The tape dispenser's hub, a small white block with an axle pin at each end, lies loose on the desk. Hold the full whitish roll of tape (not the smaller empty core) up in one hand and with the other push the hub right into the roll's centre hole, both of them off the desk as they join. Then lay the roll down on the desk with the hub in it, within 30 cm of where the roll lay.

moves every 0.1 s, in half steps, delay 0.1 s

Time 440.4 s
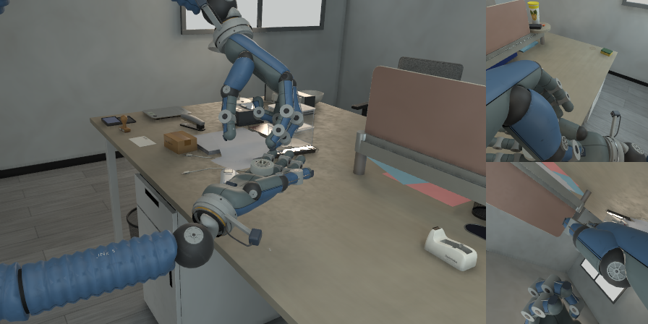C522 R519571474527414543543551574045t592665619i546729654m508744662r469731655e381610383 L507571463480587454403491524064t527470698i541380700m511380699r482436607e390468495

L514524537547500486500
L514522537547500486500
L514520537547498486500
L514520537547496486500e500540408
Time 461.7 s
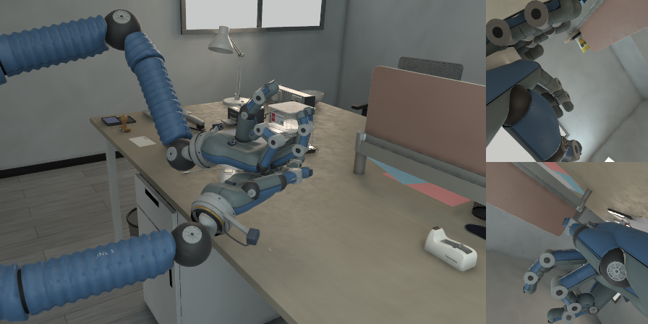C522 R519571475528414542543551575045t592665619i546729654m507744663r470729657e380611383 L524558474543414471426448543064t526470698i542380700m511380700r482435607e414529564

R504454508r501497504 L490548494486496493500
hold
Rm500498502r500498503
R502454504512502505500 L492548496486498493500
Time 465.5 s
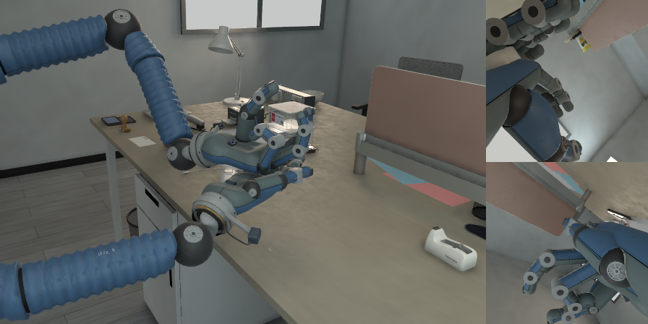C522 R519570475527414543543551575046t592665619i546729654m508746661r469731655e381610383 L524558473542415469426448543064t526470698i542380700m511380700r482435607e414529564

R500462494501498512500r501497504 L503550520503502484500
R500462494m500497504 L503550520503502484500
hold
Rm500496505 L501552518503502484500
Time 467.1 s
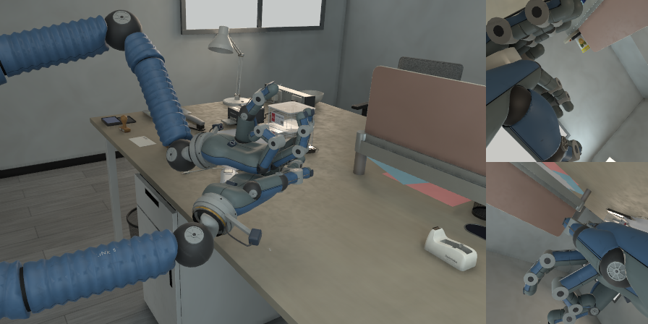C522 R519571475528414543543551575045t592665619i546729654m508743664r470730656e381610384 L524558474543415470426448542064t526470698i542380700m511380700r482435607e414529564

R498454498506500508500 L496548506494500490500
Rm500500501r500497503 L496548508494500490500
Rr500497503
Rr500496504
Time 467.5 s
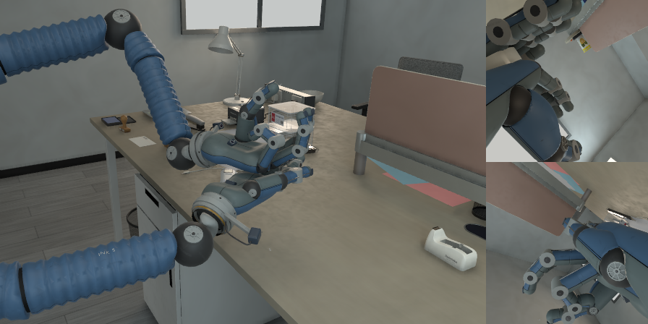C522 R519570475527414543543551575046t592665619i546729654m508746661r470732654e381610383 L524558473543415469426447543064t526470698i542380700m511380700r482435607e414528564

Rm499497503r500496505
Rm499496504
hold
hold
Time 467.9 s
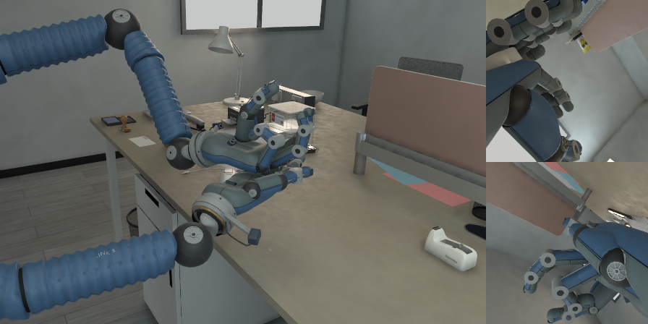C522 R519570475527414542543550575046t592665619i546729654m508745662r469732655e380610383 L524558473544415470427447543064t526470698i542380700m511380700r482435607e414528564

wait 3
Rr501495505
R502460502m500498503
hold
Rr500496504
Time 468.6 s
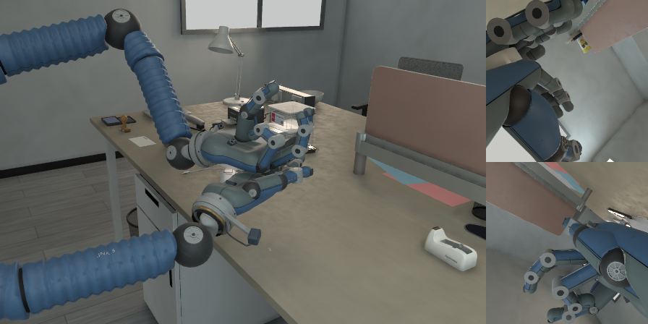C522 R519570475527414542543550575046t592665619i546729654m508746662r470730656e380610383 L524558474544415470427447543064t526470698i542380700m511380700r482435607e414528564

Rr500496505
Rr500499503
Rm500496504r500499502
R500460502504500508500 L496548508
R500468500r500497503 L496536504498500490500
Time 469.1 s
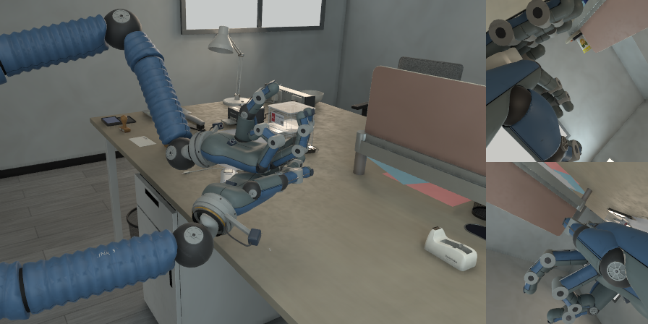C522 R519570475527414542543550575045t592665619i546729654m508744663r469732655e381610383 L524558473544415470427447543064t526470698i542380700m511380700r482435607e414528564

R500478498502500506500r500497504 L496522500500498494500
R498490496498500504500 L498504498502498498500
R498500494496500502500m500499501r501497504 L498488496502498498500
R500504492r501498502 L496478498
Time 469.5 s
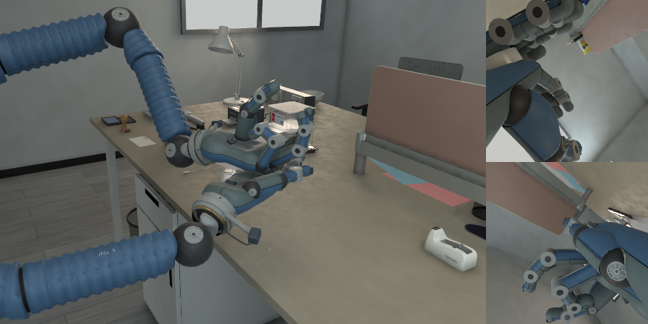C522 R518570475526413542544550575045t592665619i546729654m507743664r469731656e381610383 L525557473545416469427445542064t526470698i542380700m511380700r482435607e413527565

R502510492 L496470498500500494500
Rr501499501 L496464498
Rm500502499r500501499 L496458496498502492500
Rm500502498r500502497 L496462496
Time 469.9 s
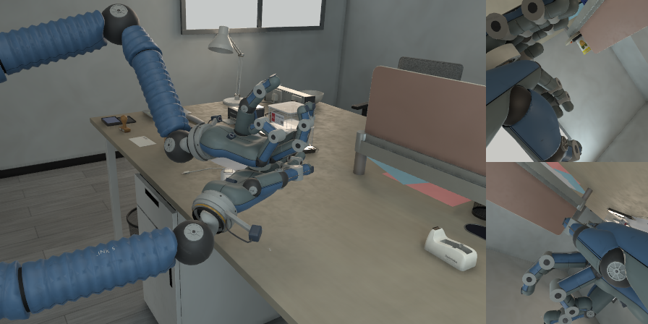C522 R519569475527414543543551574044t592665619i546729654m507742665r470729658e381610382 L525554473545416469427446541064t526470698i542380700m511380700r482435607e412525566

L496470496500500496500
hold
Rr500501499
L496496498500500500500
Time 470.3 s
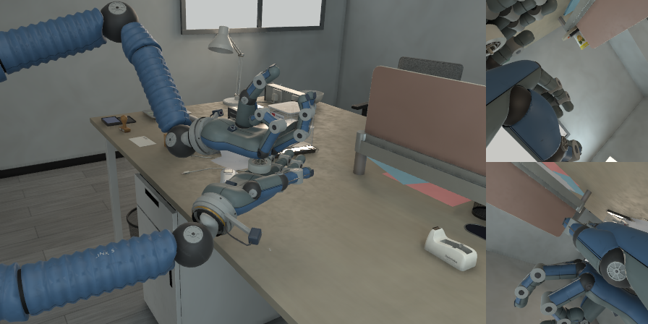C522 R519570474528414543543551574045t592665619i546729654m507744663r470730656e381610382 L524549472543415469426447542064t526470698i542380700m511380700r482435607e411524566

hold
hold
L494494492506500496500
L489494486514502491500
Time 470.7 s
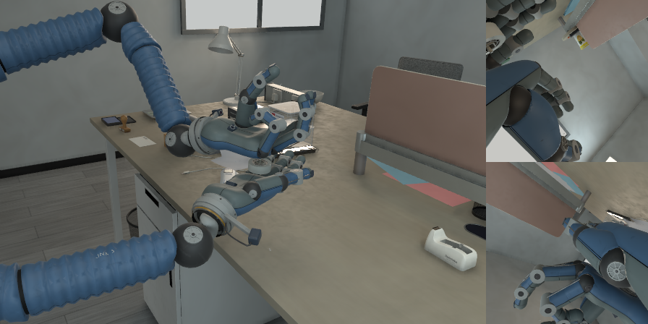C522 R519571474528414544543552574045t592665619i546729654m507744663r470731655e381610382 L524549472543415469426447542064t526470698i542380700m511380700r482435607e411523566

L485492477525502485500
L478492469533502480500
L476490463539502476500
L474488461541504476500e505472474
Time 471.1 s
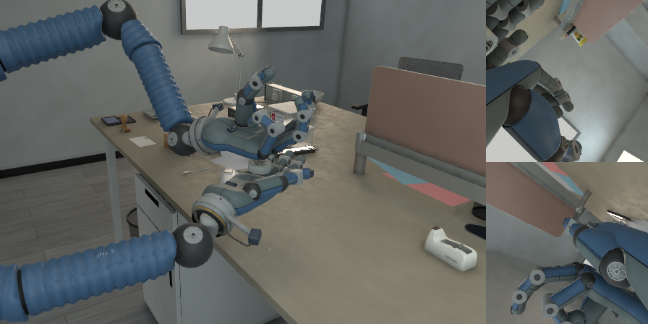C522 R519571474528414544543552574045t592665619i546729654m507744663r470731655e381610382 L522549468535417457422448535064t526470698i542380700m511380700r482435607e411522565

L474488461543504476500
L474486463543504474500
L474484465543502474500
L476484467541502474500
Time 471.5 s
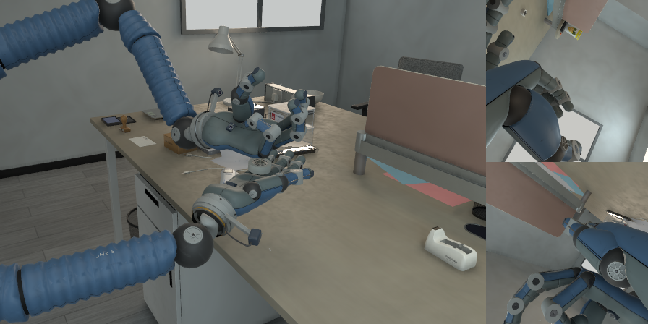C522 R519571474528414543543552574045t592665619i546729654m507744663r470731655e381610382 L517548461522426436415453525064t526470698i542380700m511380700r482435607e410515563

L476482467541502474500
L478480469541504474500
L479476471543504474500
L479476473543504474500
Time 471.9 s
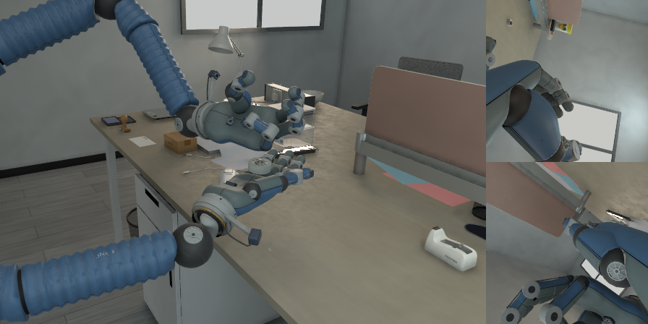C522 R519571474528414544543552574045t592665619i546729654m507744663r470731655e381610382 L513546455511441420409461516064t526470698i542380700m511380700r482435607e408508560

L479478475541506474500
L477480479539510474500
L479482481539512474500
L479484485539514472500
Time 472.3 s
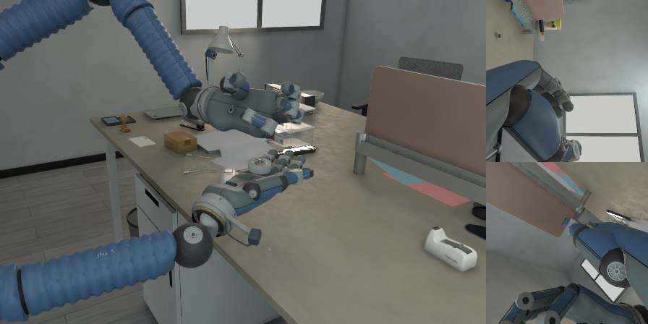C522 R519571474528414543543551574045t592665619i546729654m507744663r470731655e381610382 L509545450500461408405472512064t526470698i542380700m511380700r482435607e405499558

L479486487541514472500
L481488489541514474500
L484492491541514476500
L484496493541514476500
